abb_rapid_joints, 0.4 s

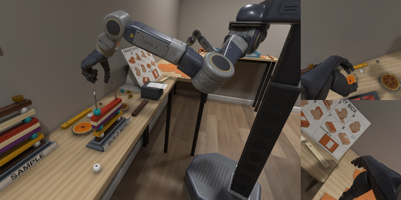R joints 31 45 -22 89 34 -91 -18, 581 -266 145, 6 0 -100, 93 35 6, 96, tips 15 -12 123, 21 106 124, 4 106 125, -13 107 122, -28 104 102. L joints 82 78 -58 64 76 -74 4, 494 601 212, 11 -22 -97, -90 -43 -1, 34, tips 15 -23 124, 24 -71 125, 6 -71 125, -10 -40 66, -22 -39 60. Torso joints 603. Base. Camera 0 954 412, 52 -73 -44, -81 -59 2
T_ROB_R: MoveAbsJ [31.2,45.1,-21.7,88.8,33.8,-91.4,-18.0], vmax, fine, tool0;
T_ROB_R: g_MoveTo 96.0;
T_ROB_R: Set_thumb [15.0,-12.1,123.1];
T_ROB_R: Set_index [21.1,105.7,124.2];
T_ROB_R: Set_middle [4.0,106.4,125.3];
T_ROB_R: Set_ring [-12.5,106.7,121.6];
T_ROB_R: Set_little [-28.1,104.4,102.2];
T_ROB_L: MoveAbsJ [81.6,77.7,-57.6,63.5,75.7,-74.1,3.9], vmax, fine, tool0;
T_ROB_L: g_MoveTo 33.5;
T_ROB_L: Set_thumb [14.6,-22.8,124.0];
T_ROB_L: Set_index [24.1,-71.1,125.2];
T_ROB_L: Set_middle [6.2,-71.4,125.2];
T_ROB_L: Set_ring [-10.1,-40.3,66.0];
T_ROB_L: Set_little [-21.7,-38.6,59.8];
Set_torso [603.0];
Set_base [0.0,0.0,0.0];

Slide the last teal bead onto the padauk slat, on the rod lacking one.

T_ROB_R: MoveAbsJ [31.2,45.0,-21.7,88.9,33.8,-91.3,-18.0], vmax, fine, tool0;
T_ROB_R: Set_thumb [14.9,-12.0,123.1];
T_ROB_R: Set_index [21.1,105.6,124.3];
T_ROB_R: Set_middle [3.9,106.3,125.3];
T_ROB_R: Set_ring [-12.6,106.7,121.6];
T_ROB_L: MoveAbsJ [75.8,71.9,-62.7,71.0,66.7,-67.5,21.9], vmax, fine, tool0;
T_ROB_L: g_MoveTo 33.3;
T_ROB_L: Set_thumb [14.7,-22.7,124.0];
T_ROB_L: Set_middle [5.7,-71.4,125.2];
T_ROB_L: Set_ring [-10.2,-40.4,66.1];
T_ROB_L: Set_little [-21.3,-39.1,59.4];
Set_base [0.0,0.1,0.0];
